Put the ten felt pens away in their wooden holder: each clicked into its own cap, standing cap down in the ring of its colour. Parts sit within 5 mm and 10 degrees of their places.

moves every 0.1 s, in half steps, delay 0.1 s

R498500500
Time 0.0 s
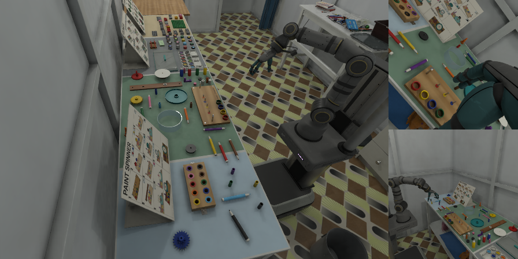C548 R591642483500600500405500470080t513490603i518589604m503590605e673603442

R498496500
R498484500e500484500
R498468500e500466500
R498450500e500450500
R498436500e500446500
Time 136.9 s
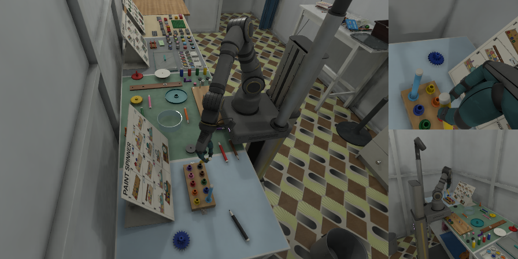C548 R518662362535593486431515429002t513529604i514549605m506537554e544583456

R471478442464482474500t502513496i502488496
R471484442464484474500
R471492442464484472500
R471508444466484474500
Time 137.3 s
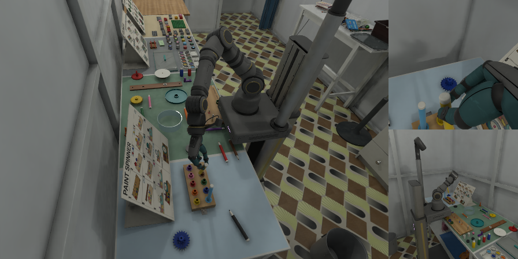C548 R514658352551582473441510420002t513529604i513550605m506538553e527596459

R473524450468484476500
R480544460474488482500
R488556472482492486500
R494556486490496492500t501510497i502489496
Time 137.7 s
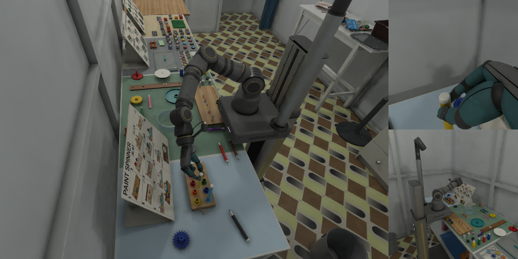C548 R510660343564568464449502414002t513529604i513550605m506538553e515615457

R498548494t501506498i501492498
R500530500t501505498i501494498m500499501
R500514502
Rm500499502
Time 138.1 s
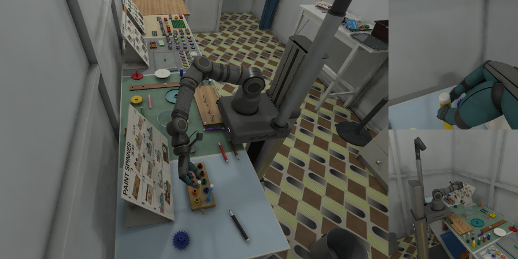C548 R510669340567564463451500413003t513528604i513550606m506538553e512624455

hold
hold
R500506500500500504500
R500516500500500508500
R500526500
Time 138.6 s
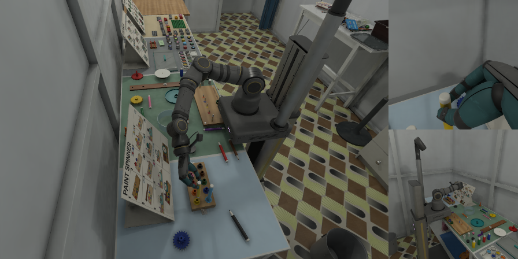C548 R510670340566565462451500413003t513528604i513550605m506537555e512624455

R500530502
R500522502
hold
hold
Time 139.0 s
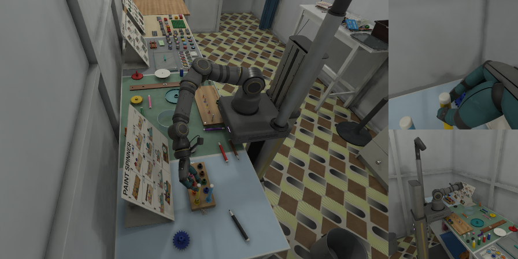C548 R509674340565566462451498413003t513528604i513550605m506537555e511626455

hold
hold
R498506502498500502500t501510497i502490497
R498514500t501515496i502486495
R498520500m500500499
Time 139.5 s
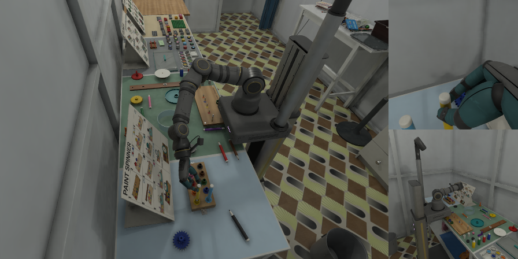C548 R509675340564567462451498413002t513528604i514550605m506537555e511626455

R500520500i502486495m500501498
R500518502
R500516502
R500514502
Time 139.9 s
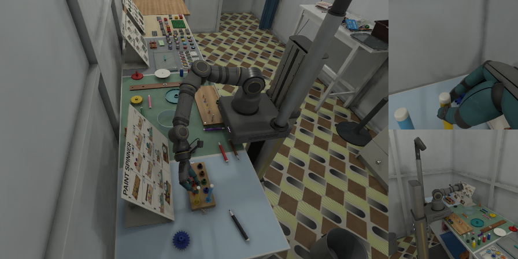C548 R509679340564567462451497413002t513529604i513550606m506538553e511628454

R500512502
R500512502t501517494i503482493
R500514502t501520492i504479491
R500516500t501522490i505477489
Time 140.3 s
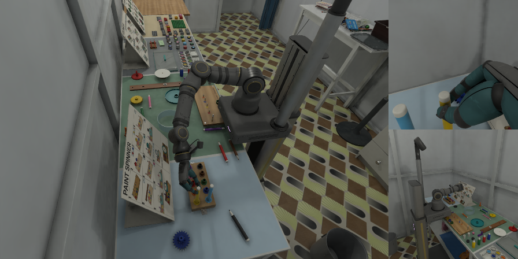C548 R509680340564566461451497413002t514529605i513550605m506538553e511629454

R502516500t501525488i505475487
R502516500t501527486i506472485
R502512502t500529485i506471484
R502504502
R502494502t500528486
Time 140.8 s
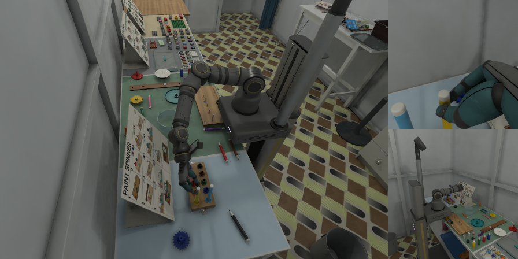C548 R509680340564566461451496413001t515530604i514549605m506538553e510630454

R502484500
R502478500
R500480500t501526488i505474487m500500499
Rt500519493i503481492
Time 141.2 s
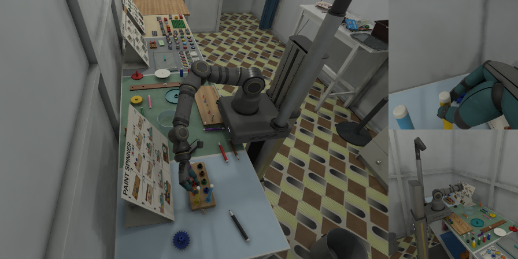C548 R509679340564567462451497413001t513530604i513549605m506538553e511628454

Rt499513496i502486495
hold
R500498502t500516494i501481492
Rt501515494i503483493
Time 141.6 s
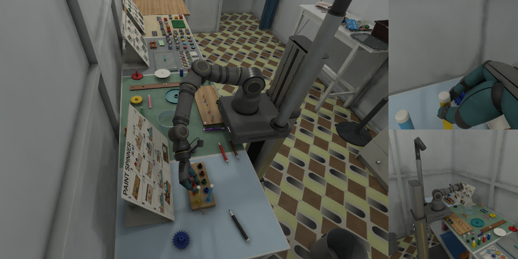C548 R509677340564567462451497413002t512529604i513550606m506538552e511628454

R500502502t501513495i503485494
R500510502
R500514502t501508498i501491497
R500512502t500502500i500499500
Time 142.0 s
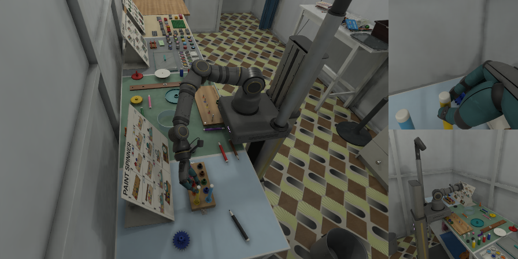C548 R509678340564567462451497413002t512529604i515550606m506538552e511628454

Rt499500500i499501500
Rt500499500i500502500
Rt500498500i500502500
Rt500497500i500502500
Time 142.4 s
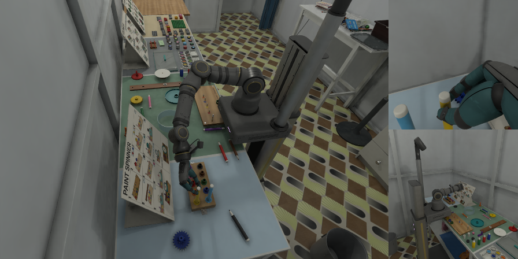C548 R509679340564567462451497413005t512528605i514553606m506538552e511629454

Rt500493500i500506500m500499503
Rt500492500i499507499m500498506
Ri499505499m500499507
Rm500499506
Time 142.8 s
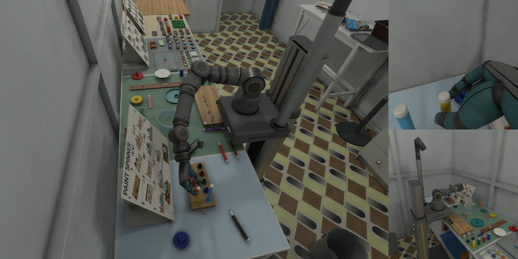C548 R509680340564567462451497413014t512521605i513558606m506536556e511629454

Rm500500504
hold
Rm500501502
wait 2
R500484502e500498504
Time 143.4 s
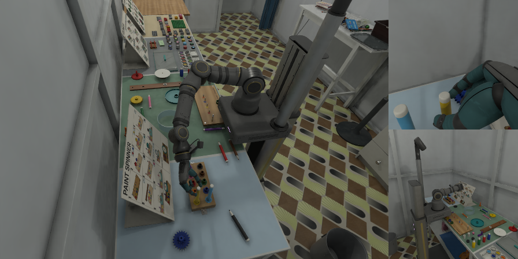C548 R509680340564567462451497413017t512519605i513560605m506537562e511629454

R496466506500502500500
R484450522502504502500
R469446544502508502500
R451456575504514502500
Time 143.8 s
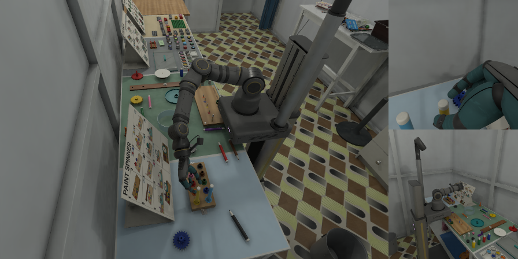C548 R508674342563567461450497414017t512519605i513560605m506537562e511627456

R437468599506518502500
R431484615508522504500
R431496621508522504500
R435504625508524504500
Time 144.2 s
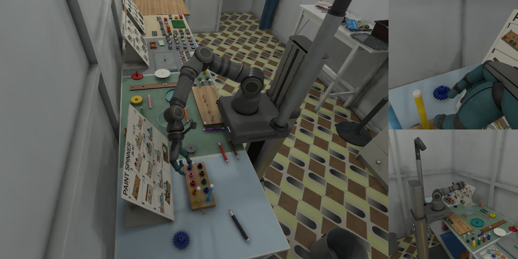C548 R498669358557570457441499419017t512519605i513560605m506537562e513619468

R442510629508524504500
R448514631508524504500
R456518633508524504500
R462520632508524504500e551490583
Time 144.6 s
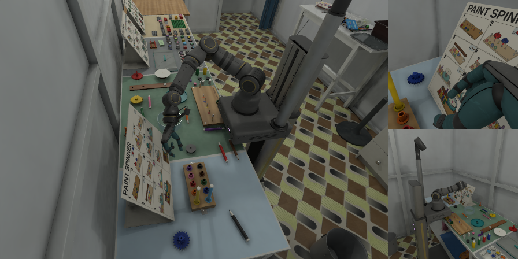C548 R488671379549573452430501429017t512519605i513560605m506537562e519615483

R468522634508524504500
R476524636508524504500
R482526636508522504500
R490528638510522504500
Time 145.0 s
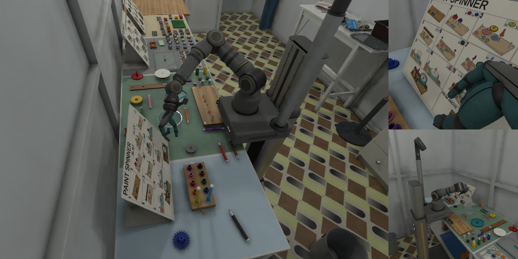C548 R482675401540576449420502440017t512519605i513560605m506537562e529613497

R496528636510522504500
R502528636510524504500
R508530636508524504500
R516532636508522504500
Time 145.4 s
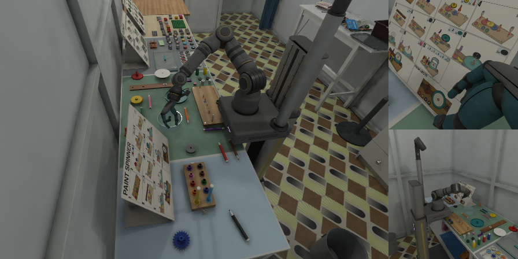C548 R481680424531580448413502451017t512519605i513560605m506537562e541611508

R522532636508522504500
R528532634508522504500
R530532632508522504500
R536534630508522504500
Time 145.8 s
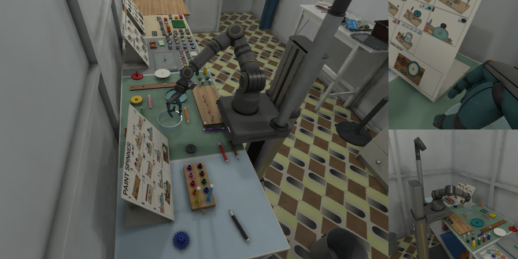C548 R485686447522583448407501464017t512519605i513560605m506537562e557612516

R540536628506520502500
R543536625506520502500e598526519
R545538619506518502500
R541534604506516502500
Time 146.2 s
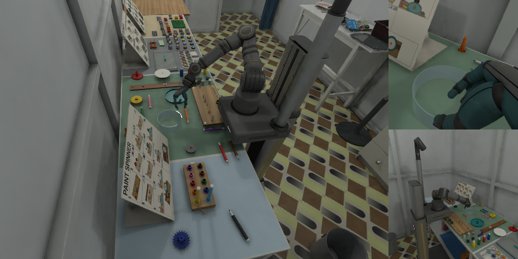C548 R491692469514585449403501475017t512519605i513560605m506537562e573615520

R537534584506514502500
R525530558
R516528536504506500500
R508520518
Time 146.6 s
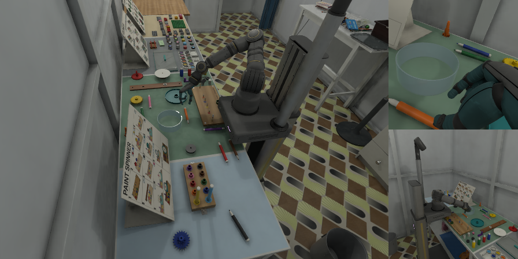C548 R497697482509586450402500482017t512519605i513560605m506537562e585619521

hold
hold
R498500500
hold
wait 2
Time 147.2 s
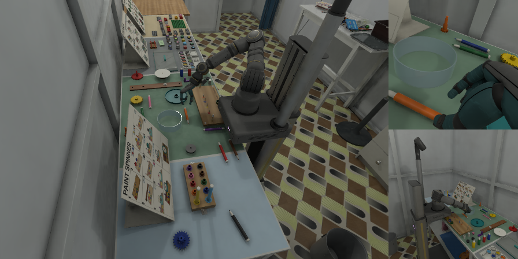C548 R498699484508587451401500483017t512519605i513560605m506537562e586620521

hold
R498502498
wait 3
R492522498t501503500i500498500
R488544498498498500500
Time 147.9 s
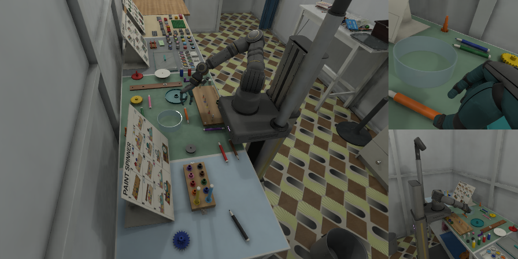C548 R498699484508587451401500483017t512519605i513560605m506537562e586620521

R488560498t501508499i501494499m500500498
R492558500t500504500i500496500m499500500
R498546500t500504500i500497500
R498532500t499503500i499498500m500500501
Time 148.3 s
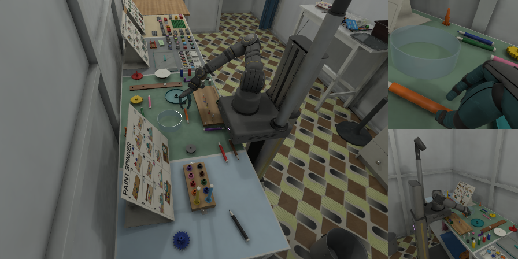C548 R496708484509586450402500482008t513525604i513555605m505537562e582626524

Rt500504500i500497500
R500508498t500504500i500497500
R500502500t500504500i500497500
Rt499504500i500496500
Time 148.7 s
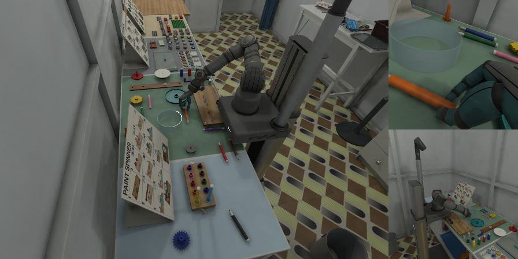C548 R496711484509586450402500482004t513528605i513553605m505537562e581628524

Rt499502499i500498499
Rt500507498i501493498m500500498
Rt500511496i502489496m500500497
hold
R498492498t500513496m500500497
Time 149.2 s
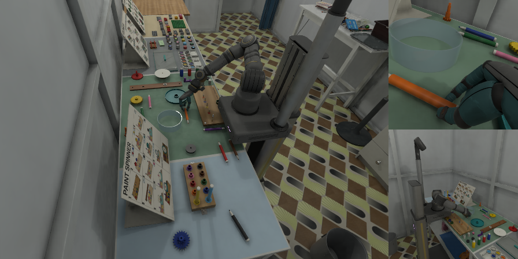C548 R496711484509586450402500482002t514529605i513551605m506537561e581628524

R496476496502500502500t500512496
R492456486502496506500t500510497i501492498m500500497
R486440470504492510500t500506498i500495499
R475432444506484516500t500505499i500496499m500500497
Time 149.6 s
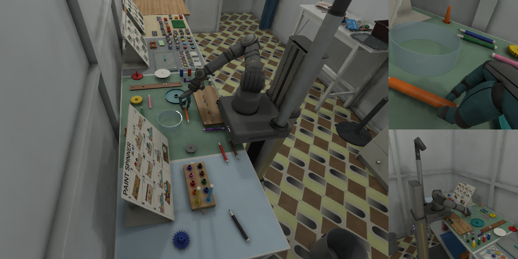C548 R496708483508587451402499482002t513530604i513551605m506537558e582626524

R465430420510476524500t501504499
R461436402512472532500
R461442394512468536500
R463450392512468536500t501506498i501495498
